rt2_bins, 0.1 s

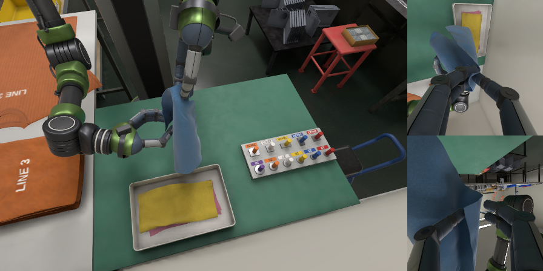R 558 64 228, -38 87 -30, -92 -40 -1, 29, tips 0 -24 145, 12 22 147, -12 23 147. L 600 122 400, 37 -31 -87, 91 -6 41, 0, tips 0 3 146, 12 -5 147, -12 -8 148. Base. Camera 861 95 707, -45 11 -89, 24 97 0

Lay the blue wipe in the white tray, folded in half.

0 128 128 128 128 128 128 215 128 130 128 128 126 128 128 126 128 128 128 128 128 128 128 255 128 128 128 128 128 128 128 128 128 128 128 128
